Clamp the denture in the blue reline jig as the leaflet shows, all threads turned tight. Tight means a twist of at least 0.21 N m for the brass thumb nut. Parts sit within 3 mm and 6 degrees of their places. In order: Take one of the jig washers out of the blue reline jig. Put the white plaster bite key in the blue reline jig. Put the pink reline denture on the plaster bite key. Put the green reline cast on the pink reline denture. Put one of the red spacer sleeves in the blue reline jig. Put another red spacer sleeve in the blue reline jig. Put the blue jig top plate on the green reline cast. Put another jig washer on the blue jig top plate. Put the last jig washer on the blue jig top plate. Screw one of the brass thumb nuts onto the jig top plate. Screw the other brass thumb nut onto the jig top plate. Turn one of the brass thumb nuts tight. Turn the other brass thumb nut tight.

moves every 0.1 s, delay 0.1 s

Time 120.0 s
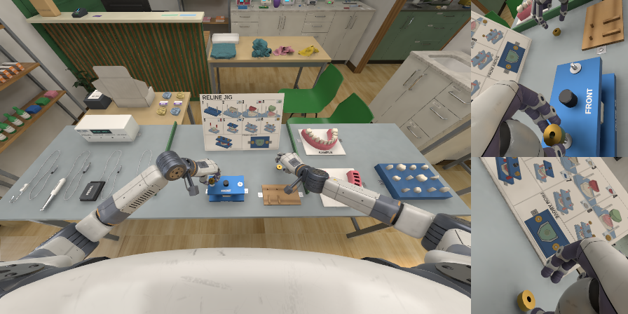C555 R559665356501591541450464579039t515520624i523573625m506574625r490540566l479539560e624598261 L476651327500600500418500443019t515471624i524436626m506437625r490457556l478458551e394616262 E500554

R500511510477500500500 L499504500
R500513510475500500500 L500505501
R501514509477500500500t500505500i500496500m500496500e485465549 L500505501
R500513506484500500500i500495500 L500505500
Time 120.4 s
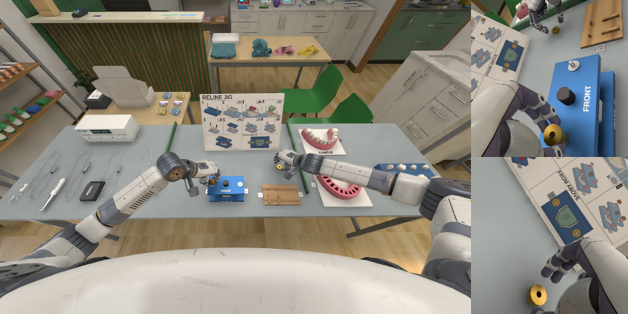C555 R560671358501599511450491586039t515520624i523573625m506574625r490540566l479539560e623586278 L476653327500600500418500443019t515471624i524436626m506437625r490457556l478458551e394616261 E500554

R500512503491500500500t500505500i500495500m500495500 L500505499
R500509499t500504500i500495500m500495500
Rt500503500i500495500m500495500
Rt500503500i500495500m500495500
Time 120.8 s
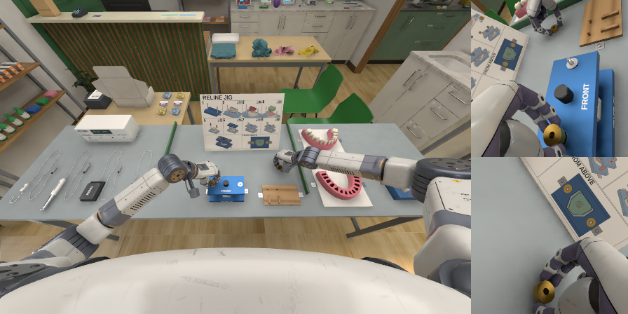C555 R560675359501600500450501587026t515526624i523567625m506567625r490540566l479539560e618580288 L476655327500600500418500443019t515471624i524437626m506437625r490457556l478458551e394616260 E500554

Rt500504500i500499500m500495500
Rt500499500i500501500m500495500
Rt500501500i500498500m501500500
Rt500507498i500495499m500498499r500500499l500500499
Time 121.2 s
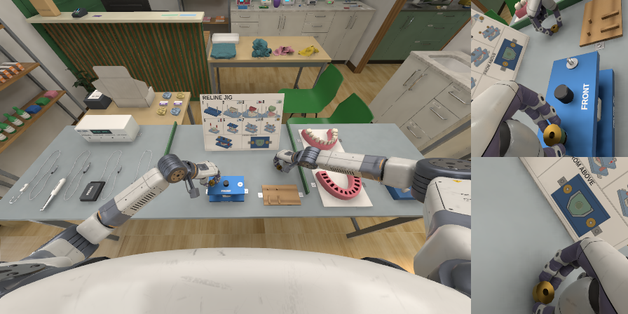C555 R560675359500600500450500587024t515526625i524566626m506563626r490540566l479539560e618580288 L476655327500600500418500443019t515471624i524437626m506437625r490457556l478458551e394616260 E500554

Rt501514497i499493498m500496498r500500497l501500497
Rt501512497
R499497499t501512497i499494498m500495498r500500497l501501497
R497489498500499500500r500500497 Lt503482495i498511497
